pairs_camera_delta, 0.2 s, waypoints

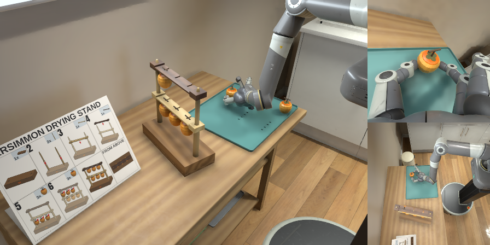R 249 -141 1541, -28 -16 95, 86 -47 17, 48, tips 0 -37 175, 30 109 170, 0 34 178, -30 105 172. Camera 1622, 1 -81 -58

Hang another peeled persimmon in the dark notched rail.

position x=+0 y=-2 z=-1 grip=-15 thumb thumb_x=+0 thumb_y=+8 thumb_z=-1 index index_x=+0 index_y=-4 index_z=+2 middle middle_x=+0 middle_y=-12 middle_z=-3 ring ring_x=+0 ring_y=+3 ring_z=-2
